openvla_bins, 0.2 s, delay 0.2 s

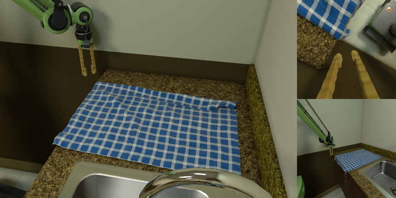R -263 -123 1197, -1 81 59, -86 29 -41, 24. Camera 1555, 0 -81 -59

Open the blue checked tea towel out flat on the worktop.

127 123 125 128 128 128 63
